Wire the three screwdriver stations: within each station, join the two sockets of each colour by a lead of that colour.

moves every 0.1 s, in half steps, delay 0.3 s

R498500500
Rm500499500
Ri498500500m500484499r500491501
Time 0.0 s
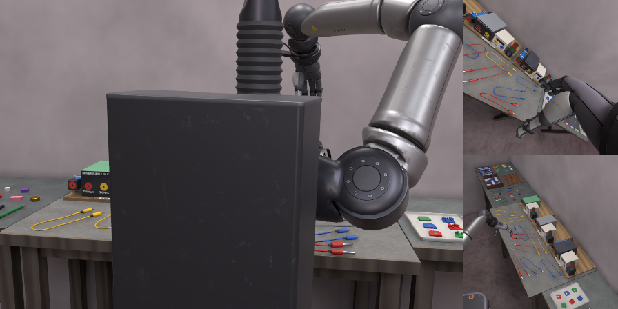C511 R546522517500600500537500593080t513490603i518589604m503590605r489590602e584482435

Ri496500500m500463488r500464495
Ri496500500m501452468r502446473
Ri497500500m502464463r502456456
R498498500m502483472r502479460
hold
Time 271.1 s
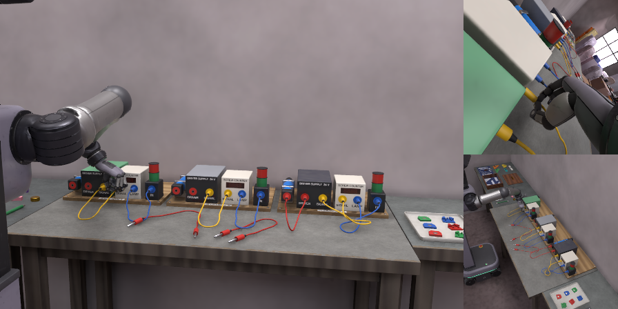C511 R411604626501600505598500481000t515530590i516543591m505537553r491535547e425525574

R499498521t502516491
R497496521i503485489
R498498523
R496498524
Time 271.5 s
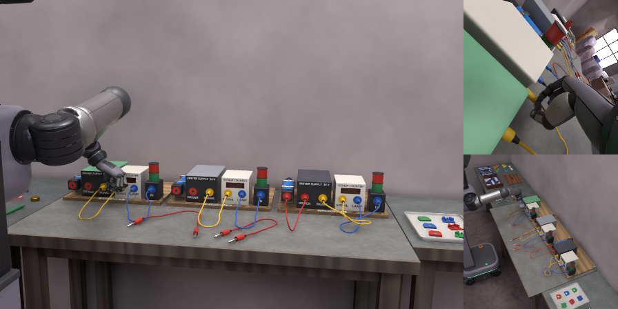C511 R411604627501600505598500481000t514531590i516543591m505537553r491536547e425526574

hold
R495498518
hold
R497498517
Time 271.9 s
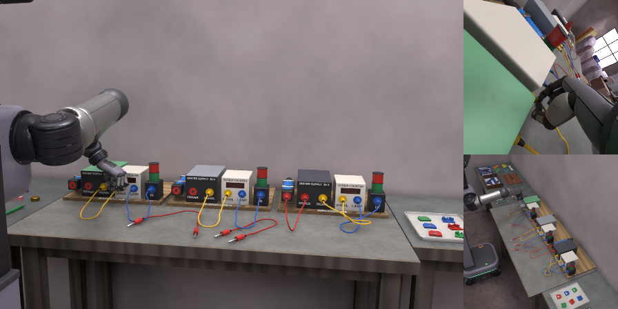C511 R411604629501600505598500481000t513532590i516544592m505537553r491536546e423527574

R498498510
R502498504
R502500499
R500500496
hold
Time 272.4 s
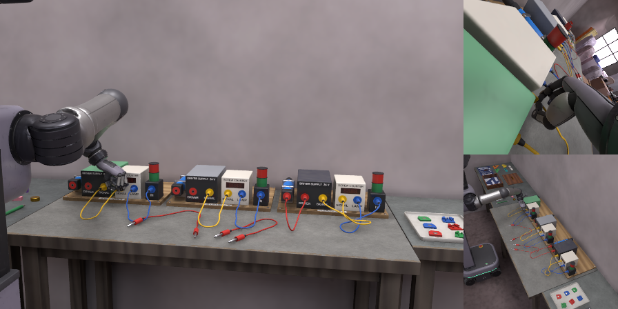C511 R411604629501600505598500481000t513532590i516544592m505537553r491536546e423528574

R499498498
hold
hold
Rt503514491i503486490m500500501r500500501
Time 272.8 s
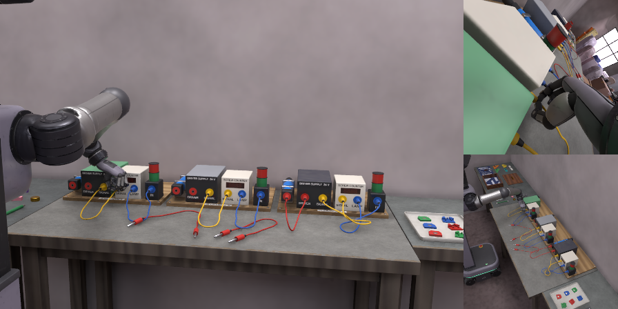C511 R411604628501600506598500481000t513532590i516543592m505537553r491536546e424526574

R499494498t502506496i501495495m500500504r500499504
R499482494500506500500t501497499i499506499m500500505r500498507
R501466488501518502500t501494500i499510500m500499508r500500506
R508452476501544502500t501493500i499510500r500500505
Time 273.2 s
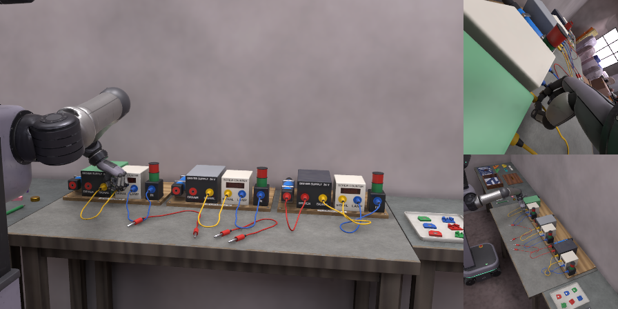C511 R411604628501600505598500481000t514532590i516543592m505537553r491536547e424526574

R516448465502570504500t500495501i499506501m500500504r500499503
R525454455501596506500m500500502
R528460448502612508500
R532470447504620507500
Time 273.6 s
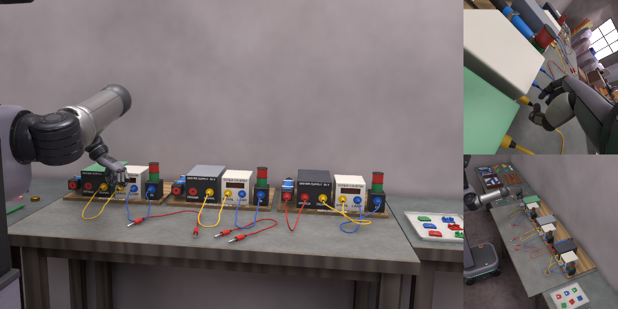C511 R412599626501600506595501468006t515526590i515553591m505536561r491535554e425524573

R532478447503624505500t500501500
R532484447504624505500
R531490449504626503500
R531494449505626502500
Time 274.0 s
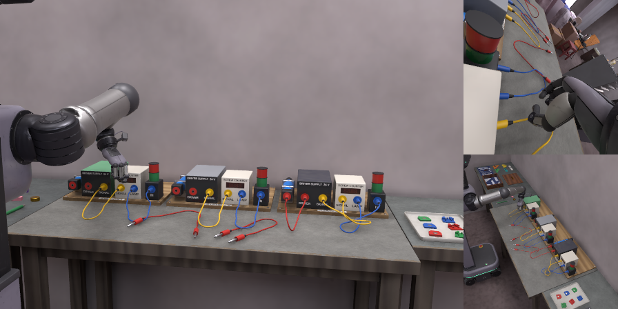C511 R417593618500600508557506418008t514525591i515554592m505536562r491534555e431523572

R531496449507626501500
R530498452506626499500
R528500453506626499500
R528502453505626497500
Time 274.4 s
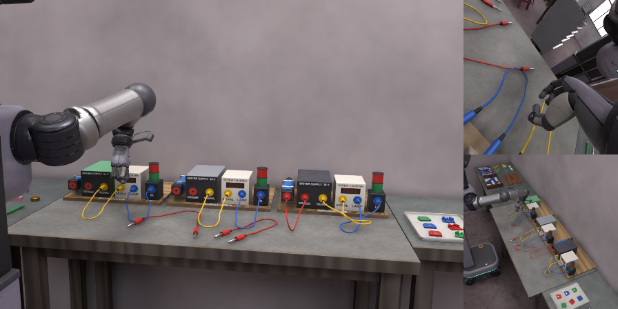C511 R422592610504599509490510401007t514526591i515554592m505536562r491534555e443523566

R528506453505626496500
R528512453505626496500
R528518453504626494500
R528526453504624494500
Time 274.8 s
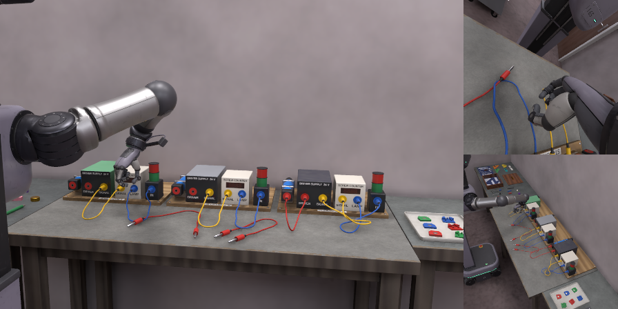C511 R428592603512599508427514433007t514526591i515554592m505536562r491534555e458521554

R527536456502622495500
R522544463502612495500e531498422
R515550472500598496500
R509546482500576496500
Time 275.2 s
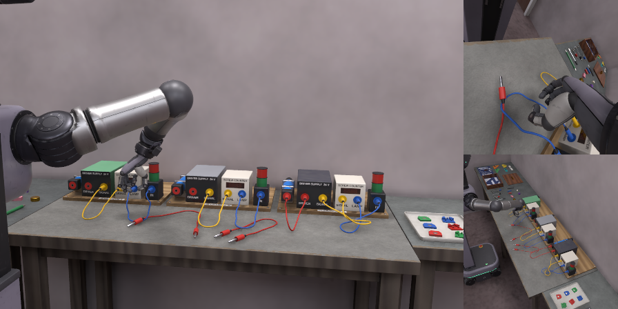C511 R434595595518598499402518498007t514526591i515554592m505536562r491534555e470520537

R505542491499554498500
R503530496499532498500
R501522497
R499514498
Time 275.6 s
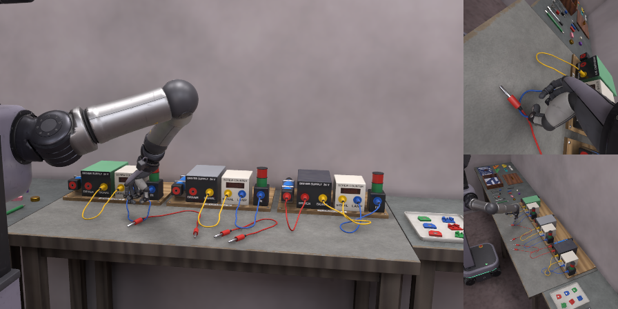C511 R437603590518598490415521548007t514526591i515554592m505536562r491534555e474519526

hold
hold
hold
hold
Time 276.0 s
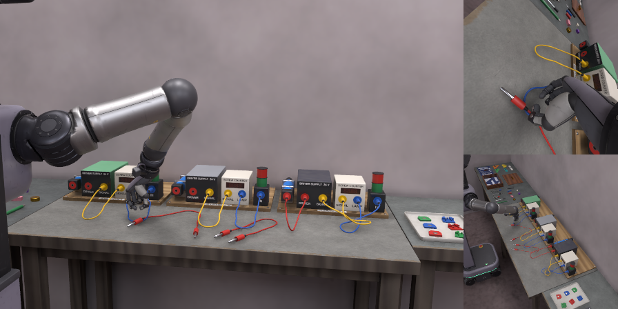C511 R437607589517598487420521557007t514526591i515554592m505536562r491534555e474518527

R506512495508496512500t500497500i500502500
R513524489516490523500
R518536487521488530500
R518536487520490528500
R512530492513494518500
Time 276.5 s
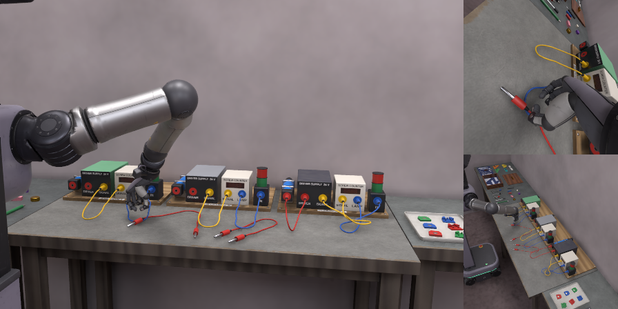C511 R437608589514598489419518556008t514524591i515555592m505536562r491534555e474519527

R505520496
hold
R500504500
hold
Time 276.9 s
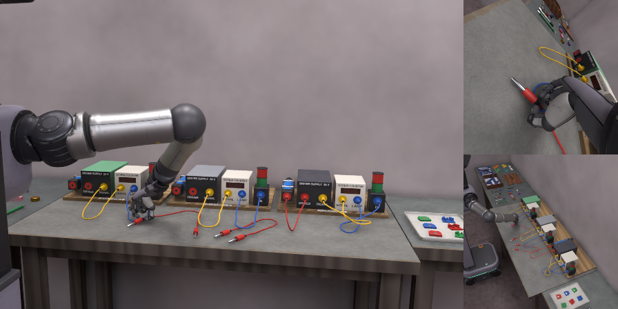C511 R440614588500600500415500552010t514523591i515556592m505536562r491534555e479532517

hold
hold
hold
hold
